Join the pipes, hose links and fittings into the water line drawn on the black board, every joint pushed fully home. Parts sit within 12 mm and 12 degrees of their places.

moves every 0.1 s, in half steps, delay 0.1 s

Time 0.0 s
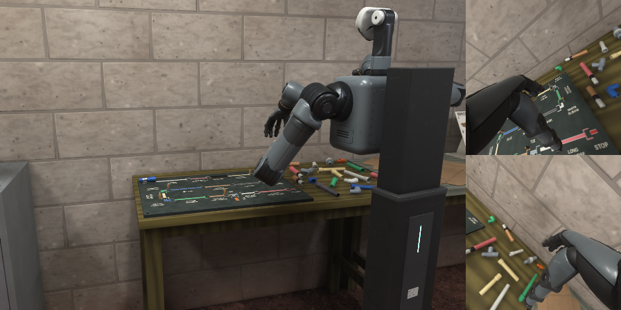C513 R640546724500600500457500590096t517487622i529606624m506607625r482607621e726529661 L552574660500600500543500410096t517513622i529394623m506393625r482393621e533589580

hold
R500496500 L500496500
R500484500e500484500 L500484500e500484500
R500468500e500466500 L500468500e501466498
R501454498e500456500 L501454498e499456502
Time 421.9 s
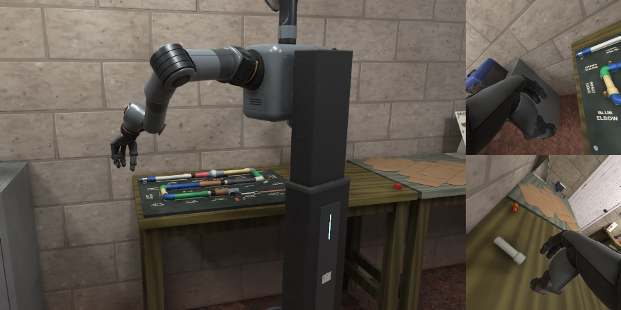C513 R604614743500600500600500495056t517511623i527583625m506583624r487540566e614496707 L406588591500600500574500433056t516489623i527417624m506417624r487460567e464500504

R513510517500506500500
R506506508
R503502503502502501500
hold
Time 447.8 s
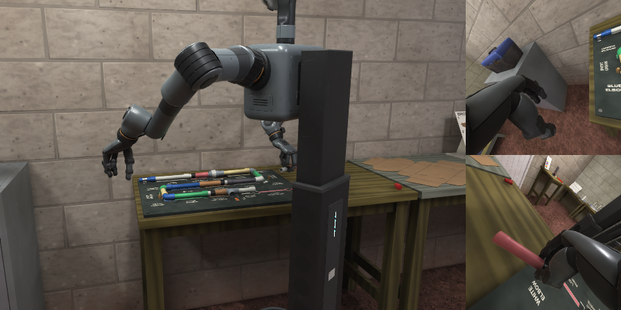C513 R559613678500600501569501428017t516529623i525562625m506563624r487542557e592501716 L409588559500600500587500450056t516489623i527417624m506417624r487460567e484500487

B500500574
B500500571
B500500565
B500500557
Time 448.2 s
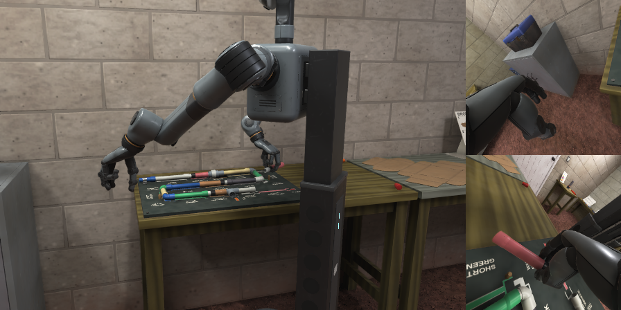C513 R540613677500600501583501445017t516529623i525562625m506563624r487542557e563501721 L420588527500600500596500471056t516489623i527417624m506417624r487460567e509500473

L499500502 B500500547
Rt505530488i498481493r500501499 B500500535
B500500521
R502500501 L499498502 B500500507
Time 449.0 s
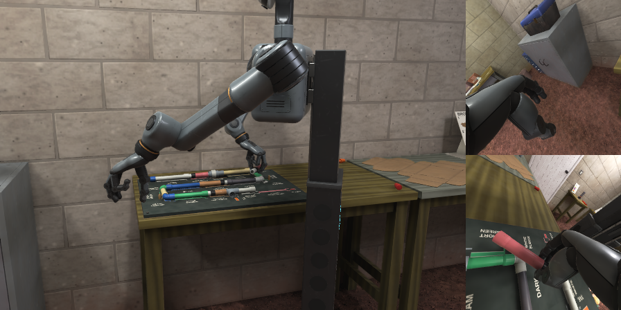C513 R526613673500600501591501459017t517529623i525562625m506563624r486543556e541501720 L431588507500600500599500487056t516489623i527417624m506417624r487460567e528500467

hold
R507498487500512500500
R515498476500526500500
R522500468500532500500
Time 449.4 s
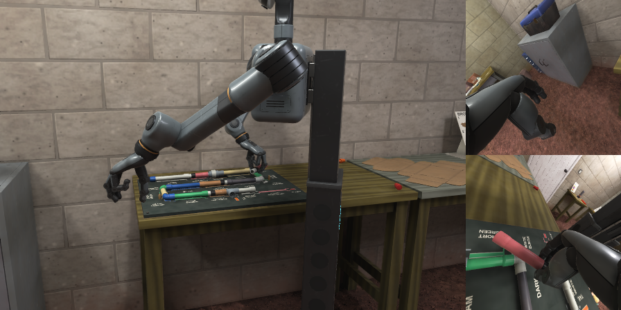C513 R526613672500600501590501456017t517529623i525562625m506563624r486543556e542501721 L431588507500600500599500487056t516489623i527417624m506417624r487460567e528500467

R523500466500536500500
R523498464500538500500
R521498465500536500500
R521500465500536500500
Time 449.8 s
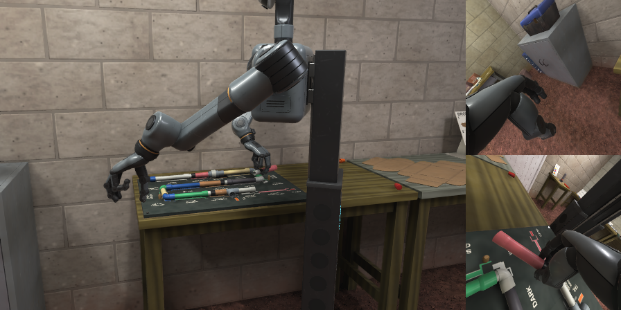C513 R531613665500600501575501433017t517529623i525562625m506563624r486543556e547501721 L431588507500600500599500487056t516489623i527417624m506417624r487460567e528500467

R523500464500536500500
R523498464499536502500
R523500466497536501500
R522506468498536499500
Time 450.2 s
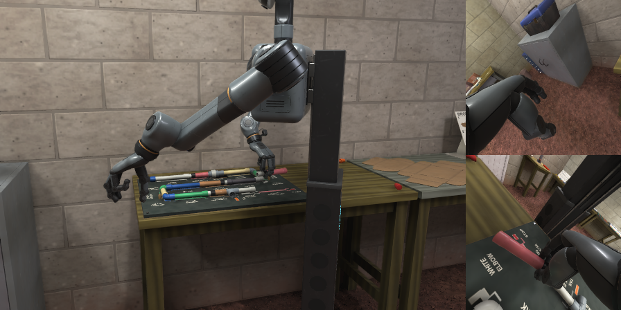C513 R536613657500600501553501416017t517529623i525562625m506563624r486543556e553500721 L431588507500600500599500487056t516489623i527417624m506417624r487460567e528500467

R520514469500532500500
R514524477500522500500
R509530486500512500500
R505524493500506500500
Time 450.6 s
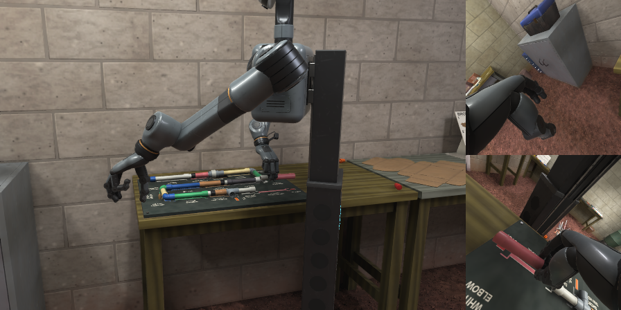C513 R540616651500600500532500405017t517529623i525562625m506563624r486543556e555502721 L431588506500600500599500487056t516489623i527417624m506417624r487460567e528500467

R501514498499504502500
hold
hold
R503500499
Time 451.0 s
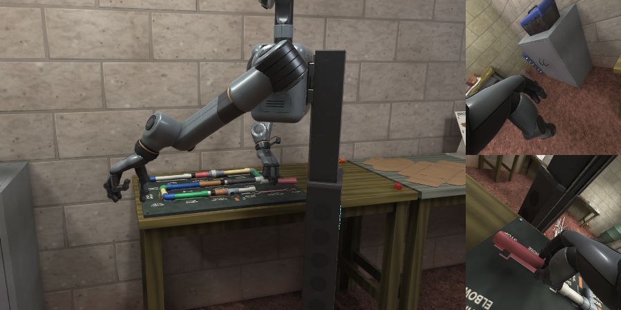C513 R541620650499600500529500404017t517529623i525562625m506563624r486543556e555505721 L431588507500600500599500487056t516489623i527417624m506417624r487460567e528500467

hold
R500500500
hold
R498502499
R487514495500502500500
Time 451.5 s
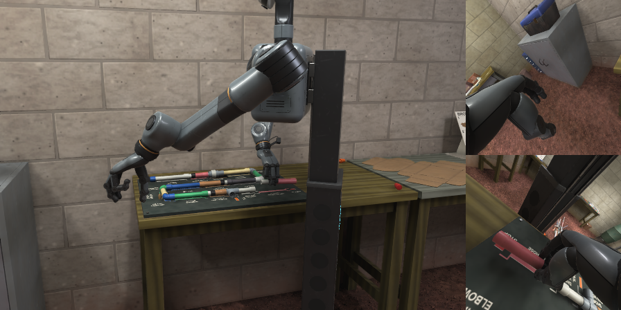C513 R541620650499600500529500404017t517529623i525562625m506563624r486543556e555505721 L431588507500600500599500487056t516489623i527417624m506417624r487460567e528500467

R475528493500506500500
R479528495
R488522498
R496516499
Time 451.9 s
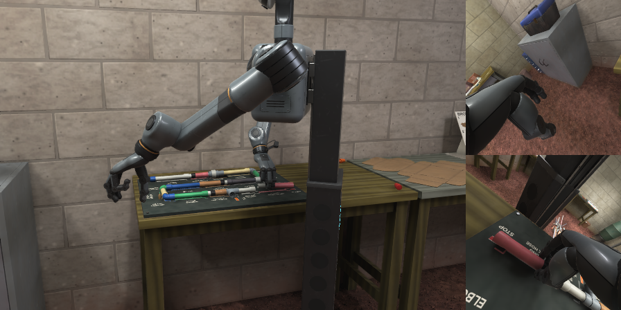C513 R537625648500600500527500404017t517529623i525562625m506563624r486543556e551510720 L431588507500600500599500487056t516489623i527417624m506417624r487460567e528500467

R500508500
R500504500
R500502500502500501500
hold
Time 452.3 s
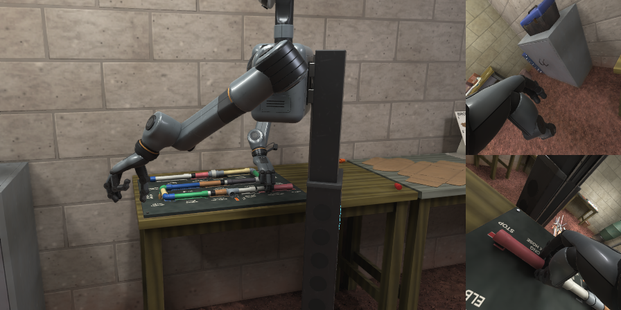C513 R536627648499600500527500404017t517529623i525562625m506563624r486543556e550512720 L431588506500600500599500487056t516489623i527417624m506417624r487460567e528500467

hold
R500502500499500504500
R496500499498500506500
R491500497
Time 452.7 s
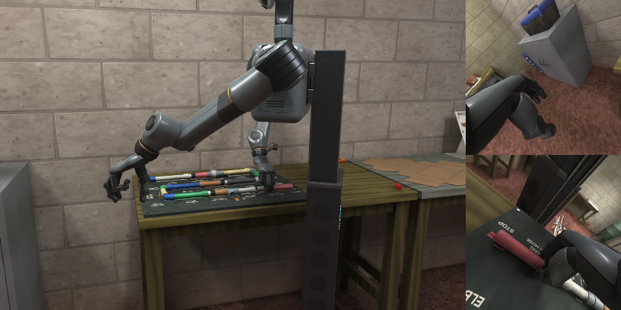C513 R536627648499600500526501404017t517529623i525562625m506563624r486543556e551512720 L431588507500600500599500487056t516489623i527417624m506417624r487460567e528500467

R486500497
R482500496e479502499
R483500494e479502499
R488500498e492502499
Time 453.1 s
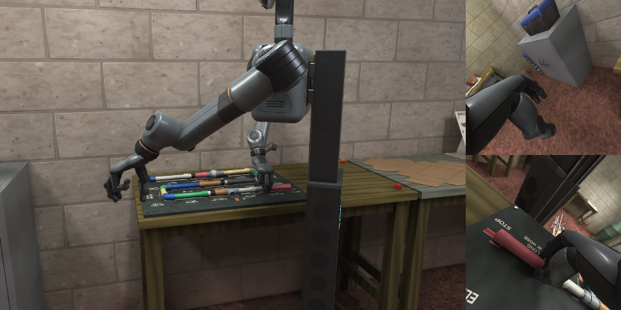C513 R534627647497600500526500404017t517529623i525562625m506563624r486543556e549512720 L431588507500600500599500487056t516489623i527417624m506417624r487460567e528500467

hold
hold
R491500497
R480500495500498500500
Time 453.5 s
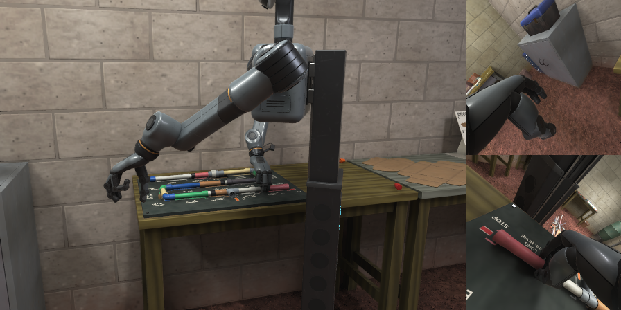C513 R532627647497600500527501404017t517529623i525562625m506563624r486543556e547512720 L431588506500600500599500487056t516489623i527417624m506417624r487460567e528500467

R474500495500494500500
R474500495500492500500
R474500495501492503500
R469500498501492503500
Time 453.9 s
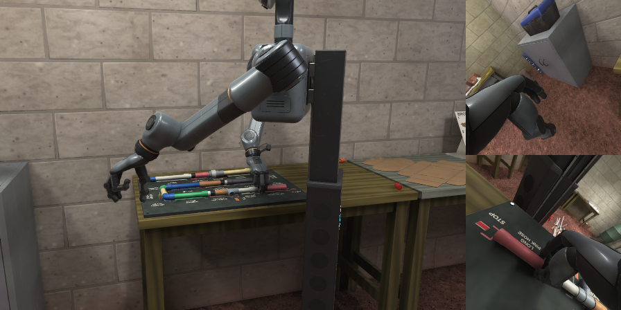C513 R529627646498600499530500405017t518529623i525562625m506563624r486543556e544514720 L431588507500600500599500487056t516489623i527417624m506417624r487460567e528500467

hold
hold
R473500499 L494504498
hold
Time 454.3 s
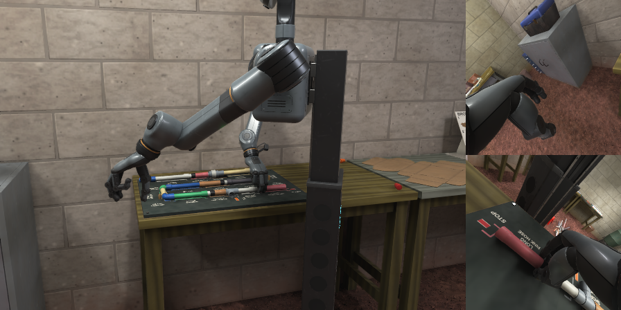C513 R528627645499600500534500406017t520529623i525563625m506563624r486543556e542514719 L432588507500600500599500487056t516489623i527417624m506417624r487460567e528500467

R479500499
R497500503501510504500
R514500507501516504500
R517500506499512502500 L496502501
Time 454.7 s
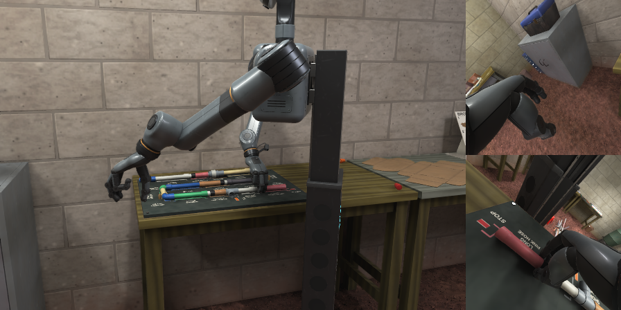C513 R529627646498600500532500405017t519529623i525563625m506563624r486543556e543514719 L432588506500600500599500487056t516489623i527417624m506417624r487460567e528500467

Rt504530488i499482493m500485493
R509500503 L501498504
R509500503
hold
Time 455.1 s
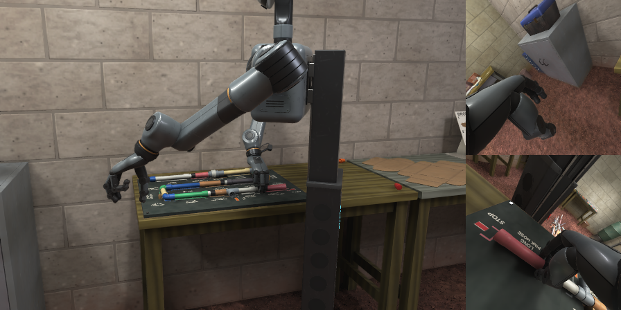C513 R529627646497600499527500404017t517529623i525562625m506563624r486543556e546513720 L431588506500600500599500487056t516489623i527417624m506417624r487460567e528500467

hold
R502500501t503516495i499491497m500492497
R494500498t500501500i500500501m500499500
R494500498t500499500i500501500m500501500
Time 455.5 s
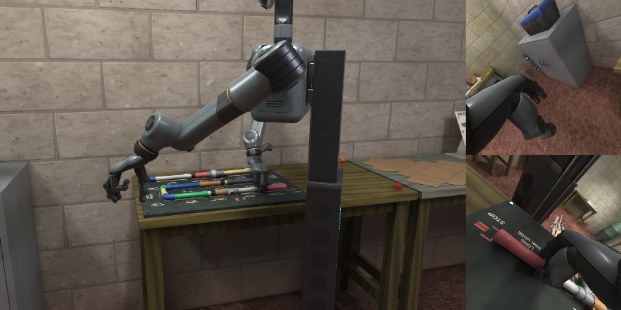C513 R530627646497600500527500404018t517529623i525562625m506563624r486543556e546513720 L431588507500600500599500487056t516489623i527417624m506417624r487460567e528500467

Rt500499500i500502500m500502500 L503500499
R496502499t500499499i500502499m500502499 L501500498
R498496499t500498500i500503500m500502500
R506466502t500493500i501511500m500508500r500498504
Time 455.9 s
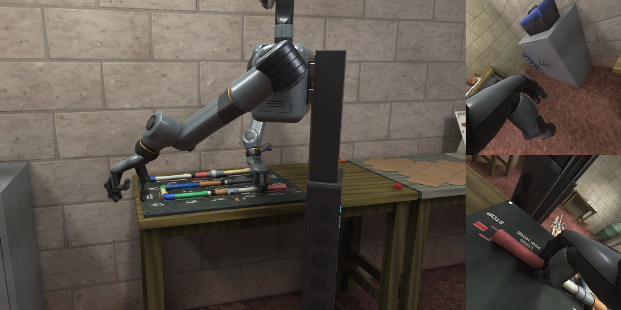C513 R529627646497600500527500404023t517526623i525564625m506566625r486543556e545513720 L431588507500600500599500487056t516489623i527417624m506417624r487460567e528500467

R513438505t500488500i501514499m500513500r500497506
R512454502i501512499m500512500r500498508
R506484500t500494500
Rr500500504
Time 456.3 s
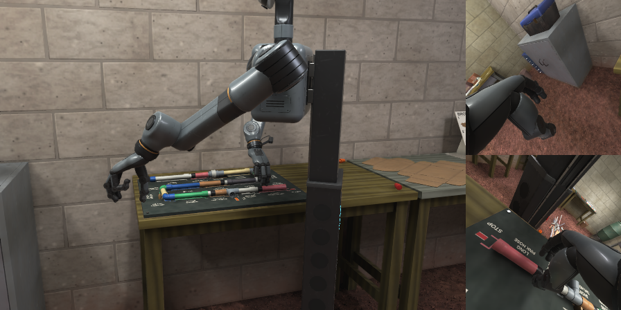C513 R531618646497600500527501404046t517516623i526578624m506578625r487540562e549506721 L431588507500600500599500487056t516489623i527417624m506417624r487460567e528500467

R500500500500500500500
hold
R500500500r500500501
hold
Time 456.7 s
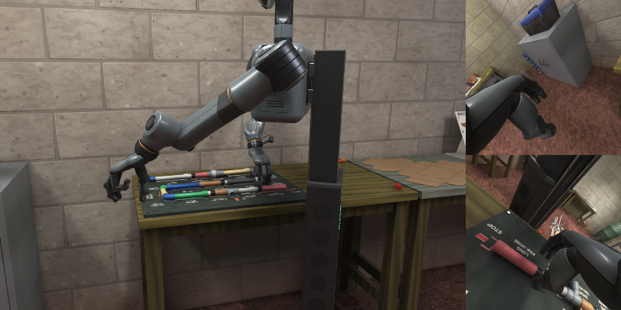C513 R531617646497600500527501404050t517513623i527580624m506580625r487540566e550506721 L431588507500600500599500487056t516489623i527417624m506417624r487460567e528500467

Rt500497501i500504501m500495498
Rt500489501i501512502m500483489
Rt500481500i502516501m500470472
Rt500479498i502519498m500471460
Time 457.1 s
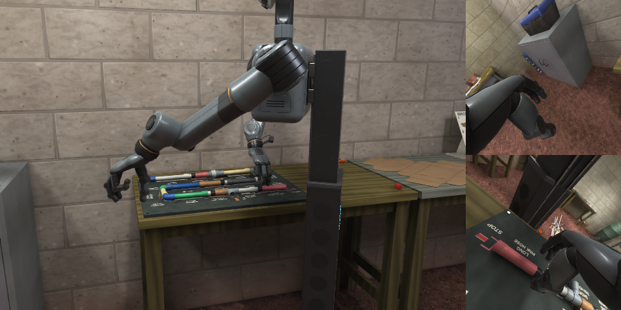C513 R531617646497600500527501404053t517509624i527586626m506573621r487540567e549506721 L431588507500600500599500487056t516489623i527417624m506417624r487460567e528500467

Rt500484498i501513498m500485467
Rm500494480
Rm500499492
Rm500499496
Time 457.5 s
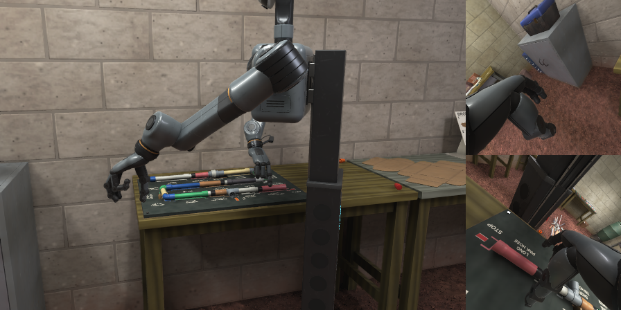C513 R531617646497600500527501404071t517488622i529605624m506545579r487540567e550506721 L431588507500600500599500487056t516489623i527417624m506417624r487460567e528500467

R499498502500502500500t500502501i499494501
R498488516500508500500t500508502i499489501
R495480532498516499500t500511502i499487501
R492486546496526499500t500513501i499488500
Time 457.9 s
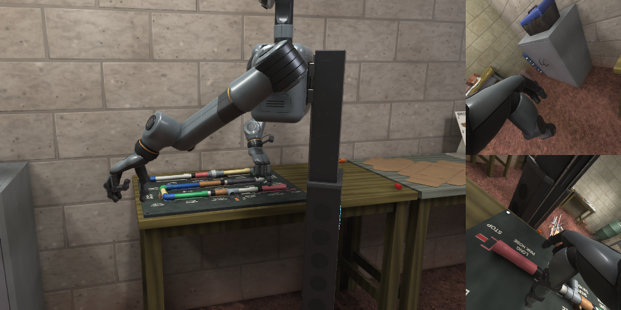C513 R530616648497600500524501403065t517489623i528598625m506544575r487540567e551504721 L431588507500600500599500487056t516489623i527417624m506417624r487460567e528500467

R490496558496534499500i499489500
R489500568498538499500i499489500
R489500568496538499500t500505499i500496500
R489500568496538499500t500509500i500496500
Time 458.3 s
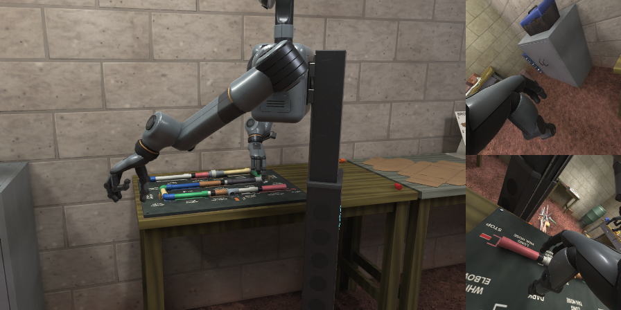C513 R528614660498600498501498400044t517503624i527583625m506544575r487540567e562496720 L431588507500600500599500487056t516489623i527417624m506417624r487460567e528500467

R489502568498538499500t500501500i500497500
R489500568497538501500t500510500i499486498m500500498r500500498
R488500570497538501500t500501500i500499500m500500501r500500501
R488500570497538501500t500501499m500500501r500500501
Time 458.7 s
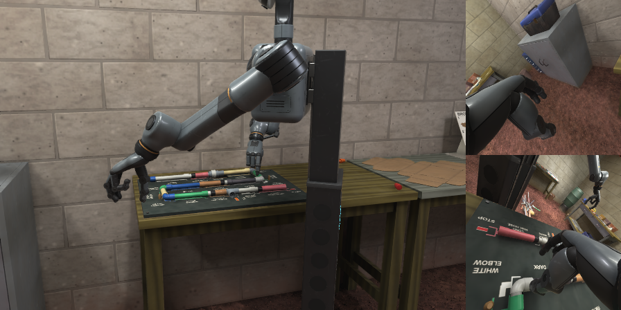C513 R526614675498600496472495404034t517509624i526576625m506544574r487540566e568491718 L431588507500600500599500487056t516489623i527417624m506417624r487460567e528500467

R489500568497538501500t500501500m500500501r500500501
R489500568497538501500
R489502568497538501500i500501500
R488502570497538501500
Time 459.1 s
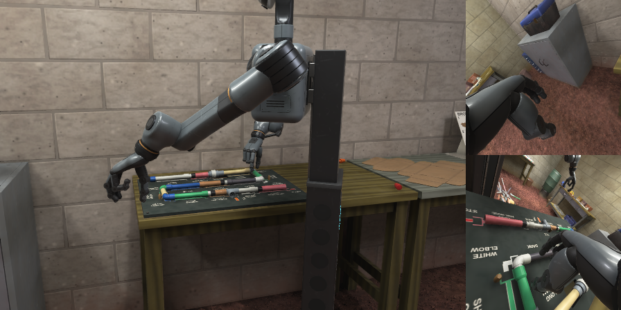C513 R523614691496600494446493416033t517512624i526578625m506544575r487540567e570488717 L431588507500600500599500487056t516489623i527417624m506417624r487460567e528500467

R488500570497538501500
R489500568497538501500
R489500568497538501500
R489500568497538503500
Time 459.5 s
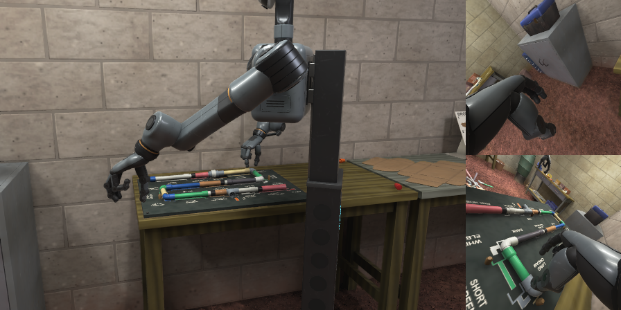C513 R521615706493599492424490435032t517513624i526579625m506544575r487540567e570488717 L431588507500600500599500487056t516489623i527417624m506417624r487460567e528500467

R491500567499536504500
R491500562499534502500
R492500552499530502500
R496500530499518502500
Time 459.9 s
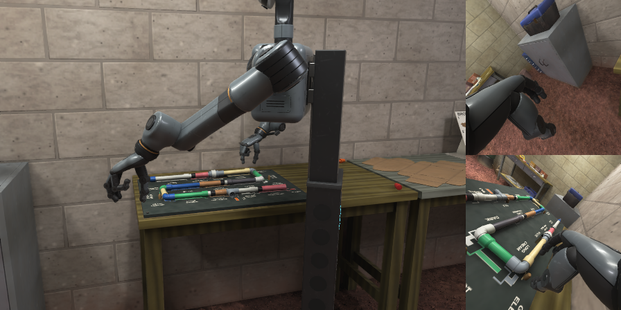C513 R518614721489599492410487459032t517513624i526579625m506544575r487540567e570489717 L431588507500600500599500487056t516489623i527417624m506417624r487460567e528500467

R499500510
hold
hold
hold
B494500500
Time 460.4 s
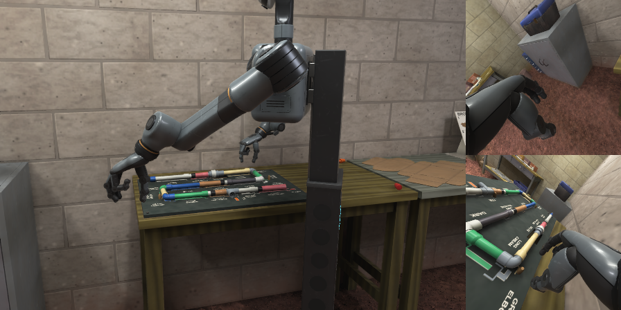C513 R518614725488599493407486467032t517513624i526579625m506544575r487540567e570489717 L431588507500600500599500487056t516489623i527417624m506417624r487460567e528500467

B484500500
B472500500
B462500500
B453500500
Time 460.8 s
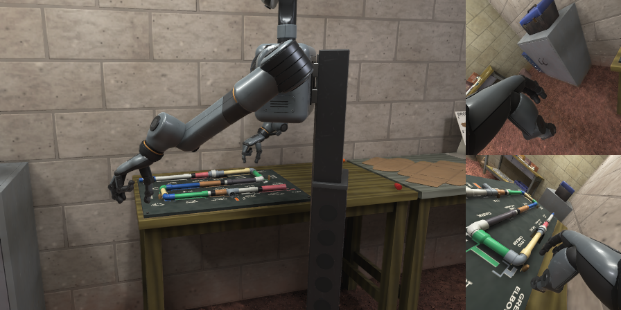C513 R523615723488599493407487467032t517513624i526579625m506544575r487540567e576489715 L436589505501600500599499487056t516489623i527417624m506417624r487460567e534500466

B446500500
B440500500
B437500499
B435500499
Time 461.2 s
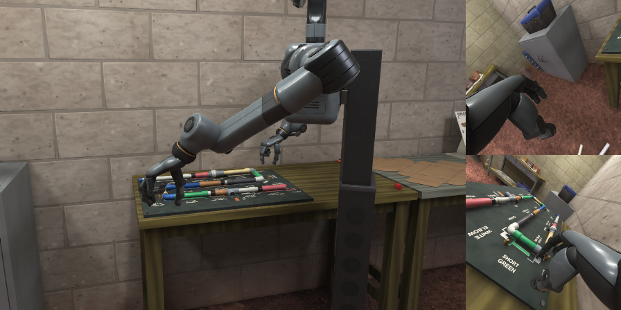C513 R546615717488599493407486466032t517513624i526579625m506544575r487540567e599489709 L460588498500600500599500487056t516489623i527417624m506417624r487460567e557500459

B436500500
B439500500
B444500500
B451500500
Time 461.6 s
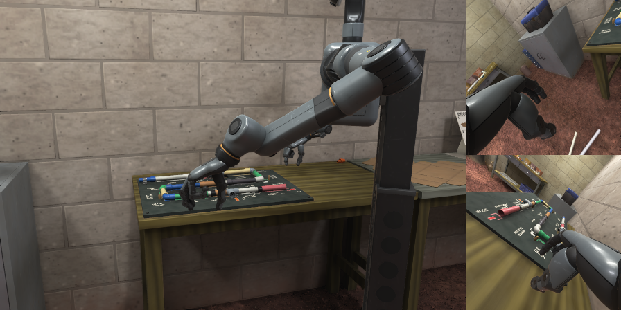C513 R574614709488599493407486467032t517513624i526579625m506544575r487540567e626489701 L487588490500600500599500487056t516489623i527417624m506417624r487460567e584500451

B459500500
B468500500
B479500500
hold
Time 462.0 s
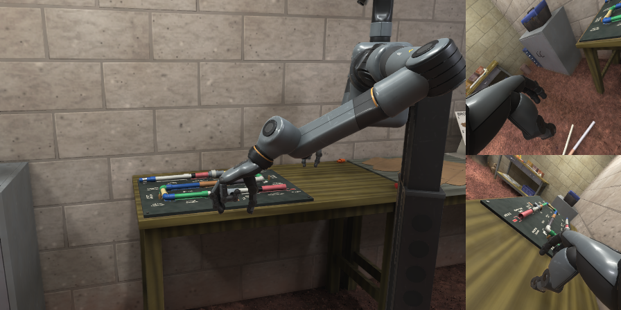C513 R592614703487599493407486467032t517513624i526579625m506544575r487540567e644489696 L505588485500600500599500487056t516489623i527417624m506417624r487460567e602500446

R493502502501500498500 B502500494
B512500483
R495502502 B522499468
R501502503 L494502504 B530499454
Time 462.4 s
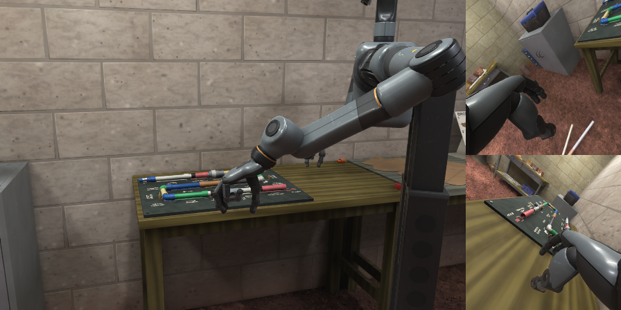C513 R595614704488599494406486468032t517513624i526579625m506544575r487540567e647489696 L504588487500600500599500485056t516489623i527417624m506417624r487460567e600500447

B537498444
B543498437
R499502502 B548497431
L499500504 B550497428
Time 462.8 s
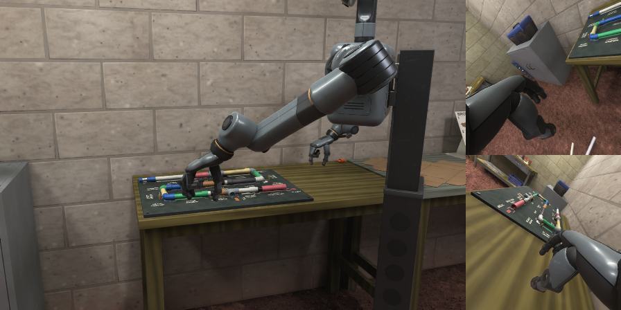C513 R603614714487599496402487484032t517513624i526579625m506544575r487540567e653489697 L477588515500600500595500469056t516489623i527417624m506417624r487460567e565500459

B550496427
B549497429
B545497435
B539498444
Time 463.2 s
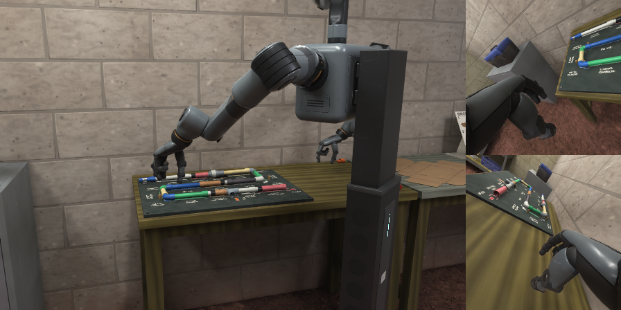C513 R616614725487599499401487506032t517513624i526579625m506544575r487540567e660489697 L449588560500600500586500448056t516489623i527417624m506417624r487460567e522500485

B533498453
L502498494 B525499465
R501498498 B516499479
B506499493
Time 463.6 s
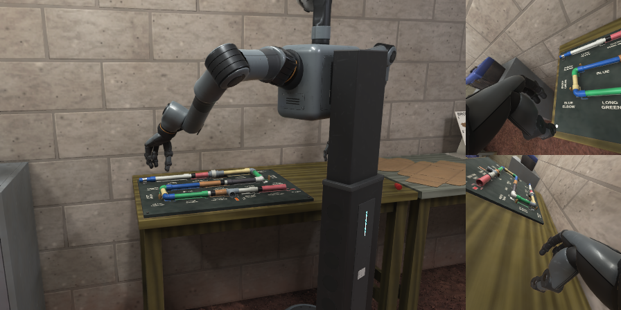C513 R626615731487599500403487521032t517513624i526579625m506544575r487540567e666489696 L436588593500600499577499436056t516489623i527417624m506417624r487460567e497500508

R499498497 L503498492
hold
hold
hold
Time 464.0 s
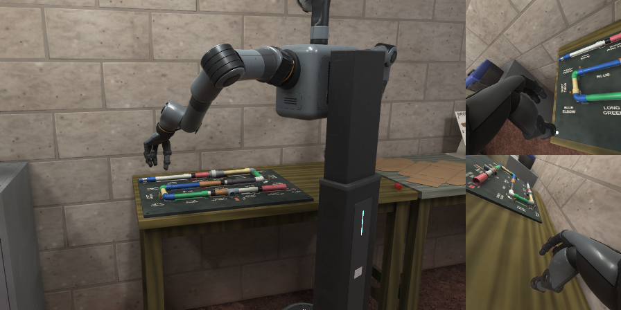C513 R626614731486599501403487522032t517513624i526579625m506544575r487540567e666489697 L435588594500600500576500435056t516489623i527417624m506417624r487460567e495500509

hold
R510500520499512502500 B500500500
R522500540499524502500
R528500548501530503500
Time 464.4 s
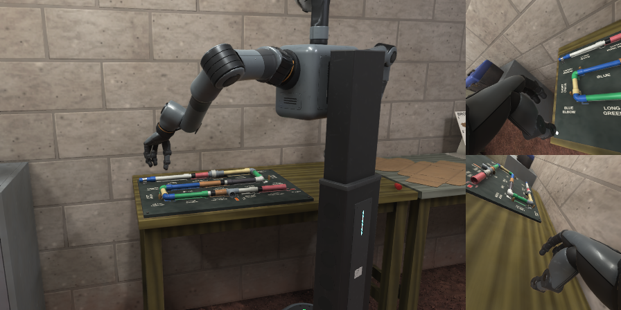C513 R626615733486599501404486526032t517513624i526579625m506544575r487540567e666489697 L435588595500600499576500435056t516489623i527417624m506417624r487460567e495500509

R527500554501534503500
R529500557501536503500
R531502557501536503500
R531502557501534503500
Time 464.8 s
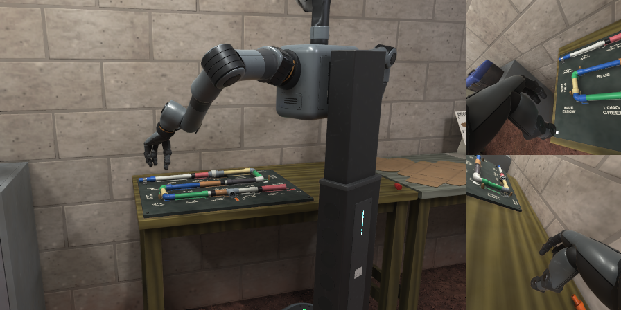C513 R632615745484599505414484549032t517513624i526579625m506544575r487540567e665491698 L435588595500600500576500435056t516489623i527417624m506417624r487460567e495500509

R529500557501534503500 L501500498
R529500557501536503500
R529500555503536503500
R529500557504534501500
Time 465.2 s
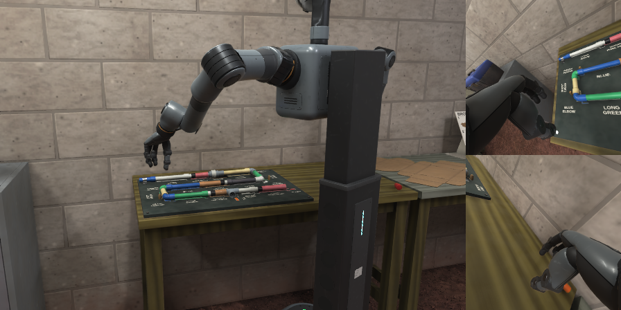C513 R639615758484598509431482570032t517513624i526579625m506544575r487540567e665493699 L435588595500600500576500435056t516489623i527417624m506417624r487460567e495500509

R529500557502534501500
R529500557502534501500
R529500557504534501500
R528500552504534501500
